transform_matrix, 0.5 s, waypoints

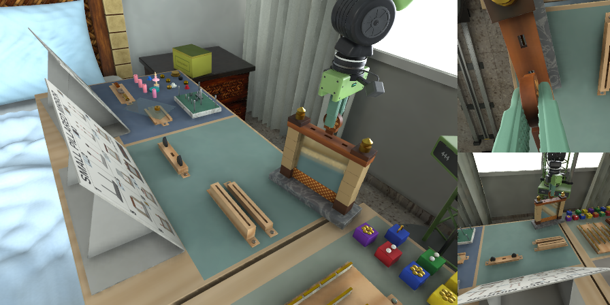R 671 90 228, 0 1 -100, 78 62 0, 10. Base. Camera 957 686 585, -6 -80 -59, -100 4 4
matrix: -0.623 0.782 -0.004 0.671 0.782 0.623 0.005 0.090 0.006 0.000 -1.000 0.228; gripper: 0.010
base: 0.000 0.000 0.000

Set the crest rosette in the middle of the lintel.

matrix: -0.623 0.782 -0.003 0.672 0.782 0.623 0.005 0.090 0.006 0.001 -1.000 0.218; gripper: 0.000
